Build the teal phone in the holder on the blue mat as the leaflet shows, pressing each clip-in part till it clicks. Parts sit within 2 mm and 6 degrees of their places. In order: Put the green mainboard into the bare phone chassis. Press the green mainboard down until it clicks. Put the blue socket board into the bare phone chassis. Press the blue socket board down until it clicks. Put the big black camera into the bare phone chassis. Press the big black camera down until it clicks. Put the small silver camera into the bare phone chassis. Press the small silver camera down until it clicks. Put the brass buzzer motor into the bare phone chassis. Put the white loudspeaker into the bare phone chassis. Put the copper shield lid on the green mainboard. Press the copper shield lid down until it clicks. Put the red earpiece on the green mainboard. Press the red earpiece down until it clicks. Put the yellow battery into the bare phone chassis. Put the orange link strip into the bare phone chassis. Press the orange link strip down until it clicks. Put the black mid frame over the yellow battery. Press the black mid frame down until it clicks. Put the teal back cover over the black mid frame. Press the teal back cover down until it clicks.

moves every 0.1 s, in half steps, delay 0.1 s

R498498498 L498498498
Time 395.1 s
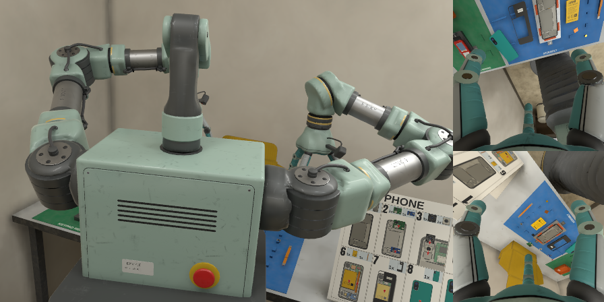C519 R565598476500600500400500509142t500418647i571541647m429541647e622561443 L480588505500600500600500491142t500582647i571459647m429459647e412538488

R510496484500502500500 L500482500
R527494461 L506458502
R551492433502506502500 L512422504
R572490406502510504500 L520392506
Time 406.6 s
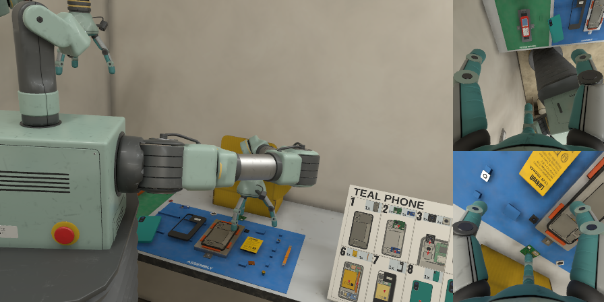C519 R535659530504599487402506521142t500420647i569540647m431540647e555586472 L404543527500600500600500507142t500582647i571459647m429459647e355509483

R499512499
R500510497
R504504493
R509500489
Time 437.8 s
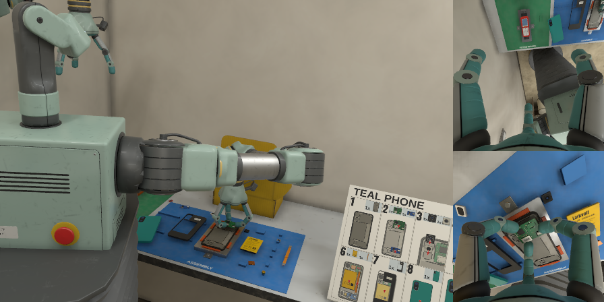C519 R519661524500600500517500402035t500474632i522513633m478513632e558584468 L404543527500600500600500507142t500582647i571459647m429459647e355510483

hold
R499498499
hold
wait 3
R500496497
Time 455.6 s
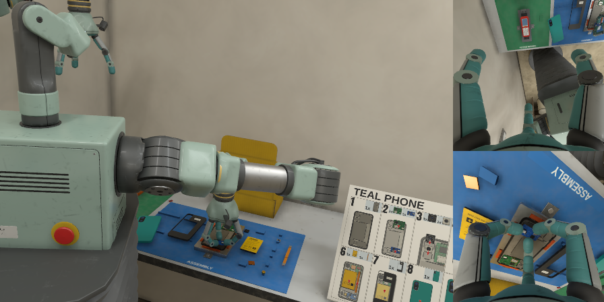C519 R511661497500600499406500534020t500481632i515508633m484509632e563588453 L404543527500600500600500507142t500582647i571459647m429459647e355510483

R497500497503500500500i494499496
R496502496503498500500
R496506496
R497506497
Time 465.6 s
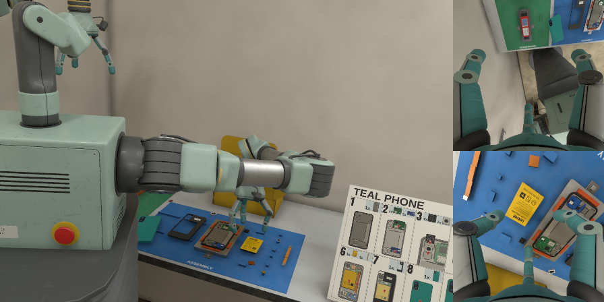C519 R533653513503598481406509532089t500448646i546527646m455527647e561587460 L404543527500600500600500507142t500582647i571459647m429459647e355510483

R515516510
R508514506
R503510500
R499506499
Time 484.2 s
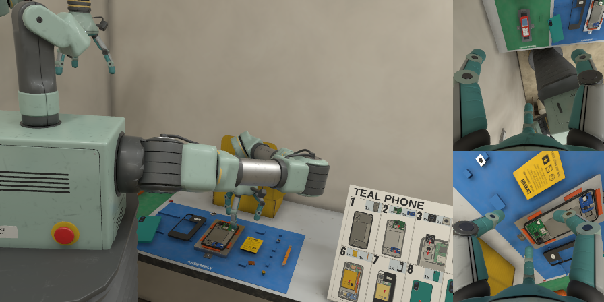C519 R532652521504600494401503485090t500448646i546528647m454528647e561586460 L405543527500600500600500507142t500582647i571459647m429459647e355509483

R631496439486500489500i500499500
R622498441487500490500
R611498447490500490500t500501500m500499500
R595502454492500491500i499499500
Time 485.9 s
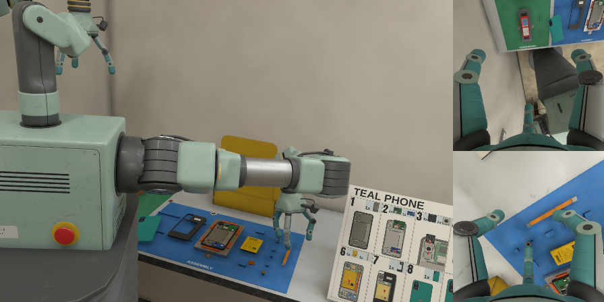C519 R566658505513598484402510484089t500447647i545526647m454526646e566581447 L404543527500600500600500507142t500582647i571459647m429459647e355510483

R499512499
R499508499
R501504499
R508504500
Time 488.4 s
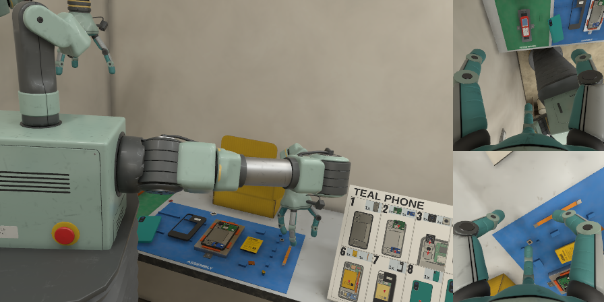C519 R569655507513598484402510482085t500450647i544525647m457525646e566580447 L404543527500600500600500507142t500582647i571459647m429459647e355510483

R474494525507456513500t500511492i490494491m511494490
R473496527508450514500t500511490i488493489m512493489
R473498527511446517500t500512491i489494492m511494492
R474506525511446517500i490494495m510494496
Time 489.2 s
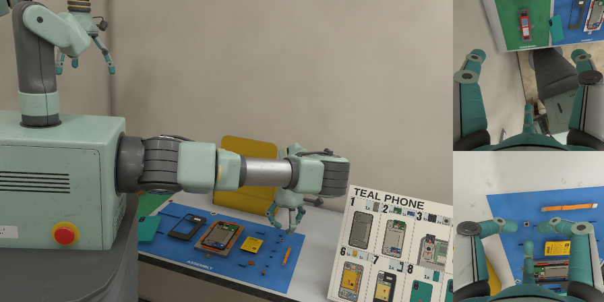C519 R562657515502600498423500437029t500473633i518510633m483510633e566581448 L404543527500600500600500507142t500582647i571459647m429459647e355510483

R494524503t500506500m502499500
R497518500t500505500
R497512497t500505500
Rt500505500
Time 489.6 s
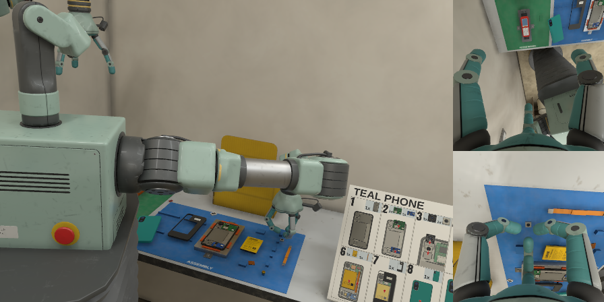C519 R561661516500600500427500431020t500479633i515508633m486508633e566582448 L404543527500600500600500507142t500582647i571459647m429459647e355510483

Rt500504497i494496496m506496496
R499498499t500502500i500500499m501500500
Ri501501500
Rm497502502
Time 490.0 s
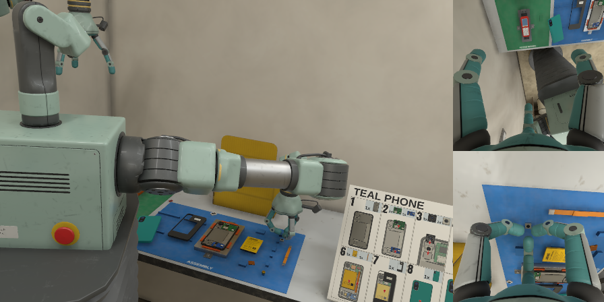C519 R561662516500600500427500431013t500484632i512507631m488507631e566582448 L404543527500600500600500507142t500582647i571459647m429459647e355510483

Ri501501501
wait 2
R497502497
R497508497
R497514497
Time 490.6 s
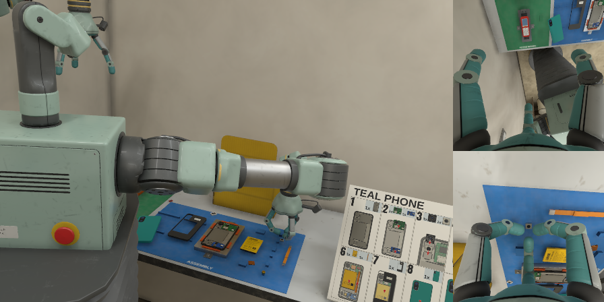C519 R561662516500600500427500431017t500484633i514508632m486508633e565582448 L404543527500600500600500507142t500582647i571459647m429459647e355510483

R499516499
R499516499
R499516499
R499512499e497502511
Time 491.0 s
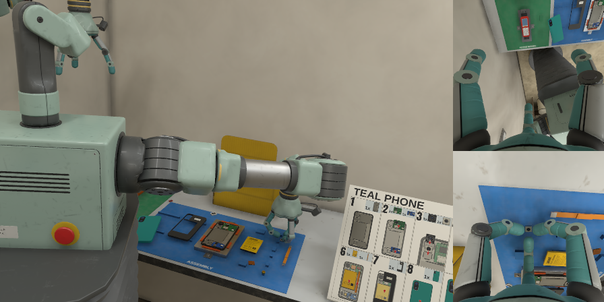C519 R561665516500600500427500431017t500484633i514508632m486508633e565584449 L404543527500600500600500507142t500582647i571459647m429459647e355510483

R497508497
R499502499
hold
hold
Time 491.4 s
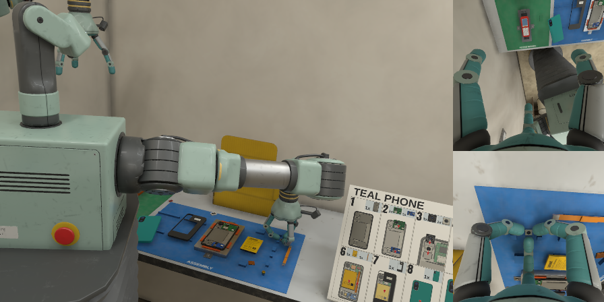C519 R561667516500600500427500431017t500484633i514508632m486508633e565583450 L404543527500600500600500507142t500582647i571459647m429459647e355510483

hold
Rt500505500i497498500m504498500
R497496497499500499500i496498500m504497500
Rt500505500i496498500m504497500
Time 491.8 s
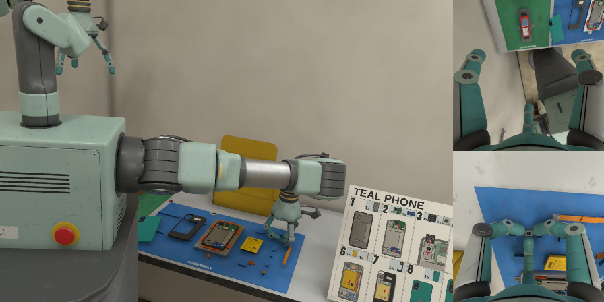C519 R561667516500600500427500431011t500487633i512507633m488507633e565583450 L404543527500600500600500507142t500582647i571459647m429459647e355510483

Rt500500499i500499500m500499500
Rt500502498i497498498m503499498
Rt500503497i496497496m505498496
Ri496498497
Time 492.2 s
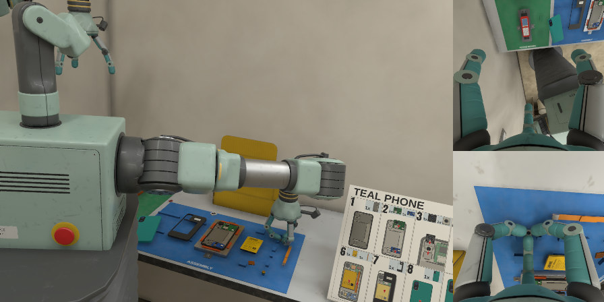C519 R561667516500600500427500431009t500488632i512507632m489506632e565583450 L404543527500600500600500507142t500582647i571459647m429459647e355510483

Rm504498498
hold
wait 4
R499492499
R499484499
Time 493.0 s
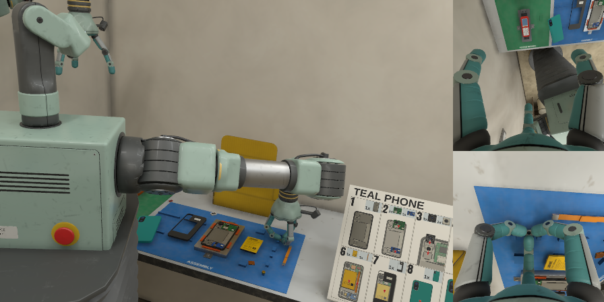C519 R561667516500600500427500431009t500488632i512507632m490507632e565583450 L404543527500600500600500507142t500582647i571459647m429459647e355510483

R499474499
R497466497
R489460500
R479458501501502499500
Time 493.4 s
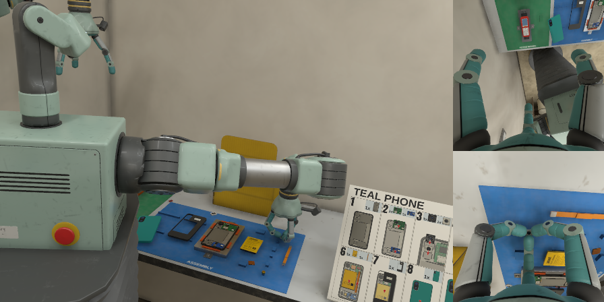C519 R561663516500600500427500431009t500488632i511507632m490507633e565582449 L404543527500600500600500507142t500582647i571459647m429459647e355510483

R462464504
R446472505500502500500i496496497
R431482509
R422488512500502500500
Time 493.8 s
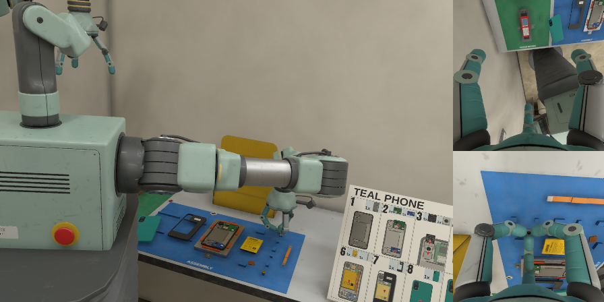C519 R552658518500600500427500432009t500488632i512507632m490506633e565581450 L404543527500600500600500507142t500582647i571459647m429459647e355510483

R412494514
R405496515500504500500
R397496515
R390496516501504501500
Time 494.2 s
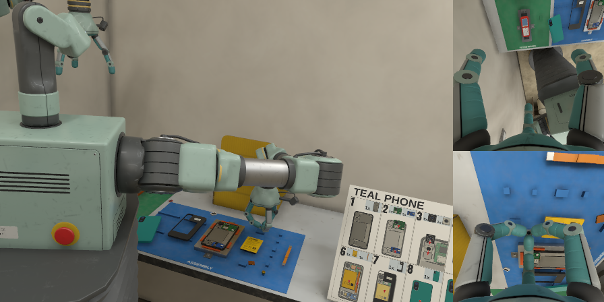C519 R540658520500600500426500433009t500488632i512507632m490506633e563584455 L404543527500600500600500507142t500582647i571459647m429459647e355510483

R387496516501504501500
R387498516
R397498515500504500500
R407498513
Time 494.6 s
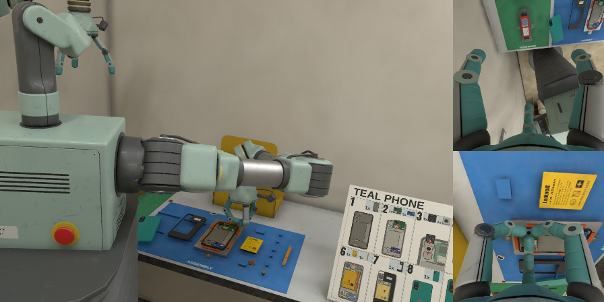C519 R521658523500600500424500435009t500488632i512507632m490506633e559588463 L404543527500600500600500507142t500582647i571459647m429459647e355510483

R421498511
R435502508500502500500
R452506505
R467512501
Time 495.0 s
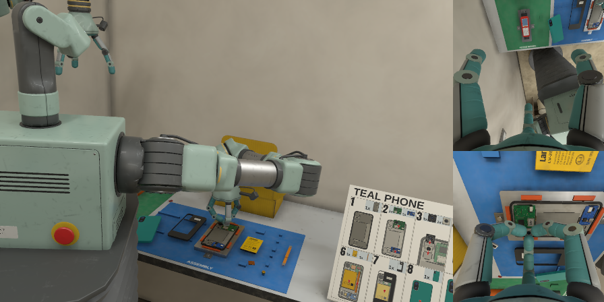C519 R512659525500600500424500435009t500488632i512507632m490506633e555591470 L404543527500600500600500507142t500582647i571459647m429459647e355510483

R483512500
R492508500
hold
R499500499
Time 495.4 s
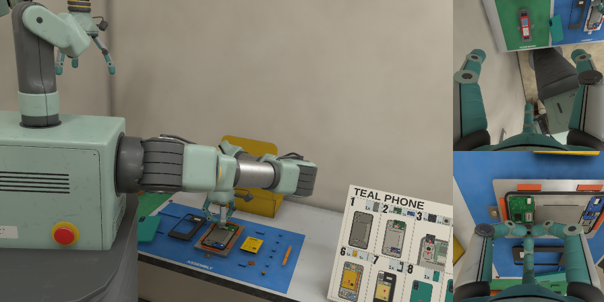C519 R510661525500600500424500436009t500488632i512507632m490506633e554593471 L404543527500600500600500507142t500582647i571459647m429459647e355510483

hold
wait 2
R499498499
R497500500
R497504500
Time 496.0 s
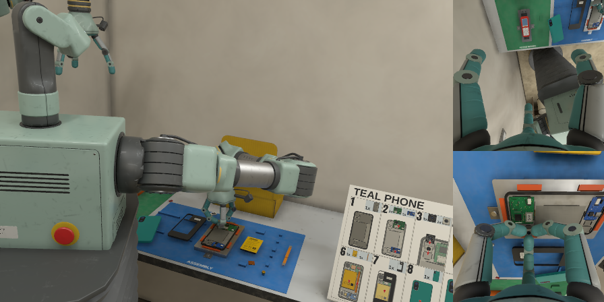C519 R510661525500600500424500436009t500488632i512507632m490506633e554593471 L404543527500600500600500507142t500582647i571459647m429459647e355510483

R496504499
R497504497
R497502497
hold
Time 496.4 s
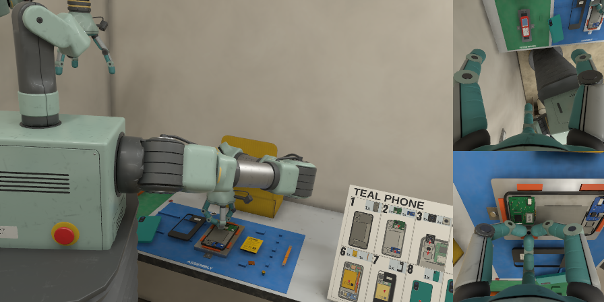C519 R510662525500600500423500436009t500488633i512507632m490506632e554593471 L404543527500600500600500507142t500582647i571459647m429459647e355510483

hold
hold
Rt500502499i497497497m502498498
Rt500501499i499499499m501499499
Rt500499500i501500500m499500500
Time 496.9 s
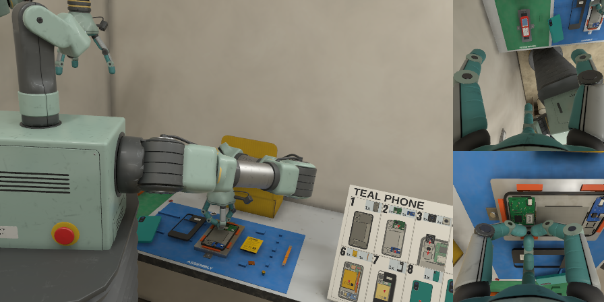C519 R510662525500600500424500436009t500487633i512506632m490506632e554593471 L404543527500600500600500507142t500582647i571459647m429459647e355510483

Rt500498500i502502500m498502500
Rt500497500i503502500m497502500
Ri501501500
hold
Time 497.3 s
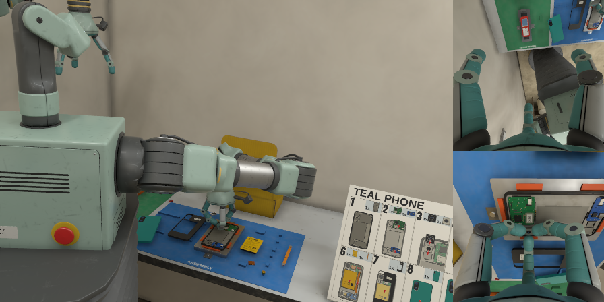C519 R510662525500600500424500436014t500485633i514508632m488507632e554594471 L404543527500600500600500507142t500582647i571459647m429459647e355510483

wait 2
R499494499
R499492499
R499488499
R499486499
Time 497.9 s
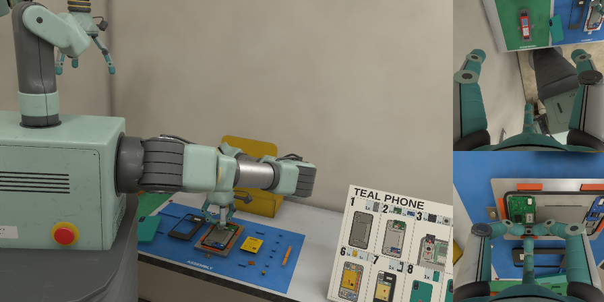C519 R510662525500600500424500436015t500484633i514508632m487508632e554593471 L404543527500600500600500507142t500582647i571459647m429459647e355510483

hold
R499490499
hold
hold
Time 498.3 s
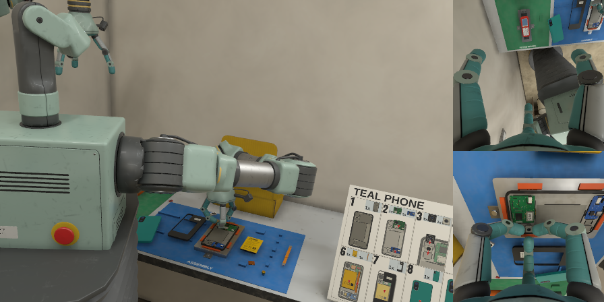C519 R510661525500600500424500436015t500484633i514508632m487508632e554593471 L404543527500600500600500507142t500582647i571459647m429459647e355510483

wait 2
Rt500505500i496498500m504497500
R499498496
R499500496t500505500
Rt500505500i496498500m504498500
